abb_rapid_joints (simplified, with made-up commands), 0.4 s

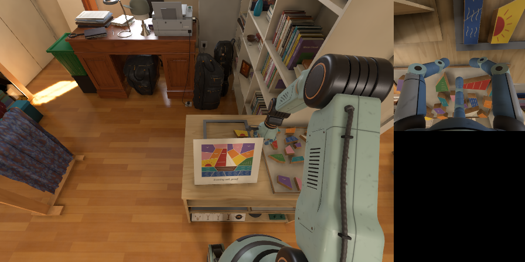R joints 13 48 95 3 32 17, 513 -124 73, 0 0 -100, 84 -54 0, 45, tips 0 -30 147, 26 15 146, -27 15 147. Torso joints 314. Base. Camera 43 209 798, 60 -1 -80, -1 -100 0
MoveAbsJ [13.4,48.3,95.0,2.6,32.0,17.4], v10, fine, tool0;
g_MoveTo 45.0;
Set_thumb [0.0,-30.3,146.7];
Set_index [26.2,15.3,146.4];
Set_middle [-26.6,15.4,147.0];
Set_torso [313.8];
Set_base [0.0,0.0,0.0];

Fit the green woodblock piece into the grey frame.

MoveAbsJ [22.4,46.8,99.6,3.7,29.4,12.0], v300, fine, tool0;
g_MoveTo 44.6;
Set_index [26.2,15.2,146.5];
Set_middle [-26.5,15.4,147.0];
Set_base [0.0,-0.2,0.0];
